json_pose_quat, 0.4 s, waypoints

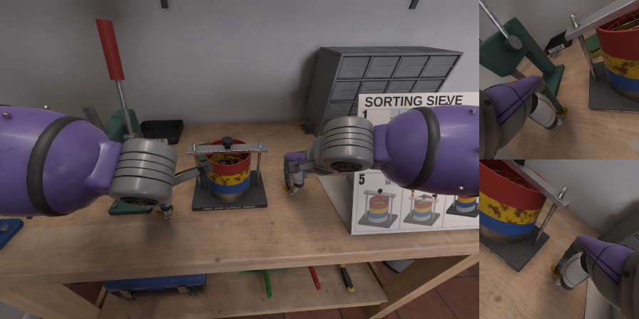R 519 -162 35, 0 0 -100, 100 9 0, 3, tips 15 33 124, 16 60 126, 7 44 67, -10 41 59. L 464 146 36, -1 0 -100, -82 -57 1, 3, tips 15 -34 124, 16 -60 125, 7 -45 62, -10 -43 56. Base. Head -4 38. Camera 190 -6 386, 79 -6 -61, -7 -100 0
{"right": {"position": [0.519, -0.162, 0.035], "rotation": [0.002, -0.674, -0.739, 0.001], "gripper": 0.003, "thumb": [0.015, 0.033, 0.124], "index": [0.016, 0.060, 0.126], "middle": [0.007, 0.044, 0.067], "ring": [-0.010, 0.041, 0.059]}, "left": {"position": [0.464, 0.146, 0.036], "rotation": [0.002, 0.886, -0.463, -0.003], "gripper": 0.003, "thumb": [0.015, -0.034, 0.124], "index": [0.016, -0.060, 0.125], "middle": [0.007, -0.045, 0.062], "ring": [-0.010, -0.043, 0.056]}, "base": [0.000, 0.000, 0.000], "head": [-0.070, 0.655]}

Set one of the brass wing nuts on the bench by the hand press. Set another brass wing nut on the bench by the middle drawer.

{"right": {"position": [0.518, -0.164, 0.015], "rotation": [0.001, -0.678, -0.735, 0.001], "gripper": 0.000, "thumb": [0.015, 0.037, 0.124], "index": [0.016, 0.055, 0.124], "middle": [0.007, 0.043, 0.066]}, "left": {"position": [0.463, 0.147, 0.014], "rotation": [0.001, 0.886, -0.463, -0.002], "gripper": 0.000, "thumb": [0.016, -0.045, 0.122], "index": [0.017, -0.050, 0.122]}}
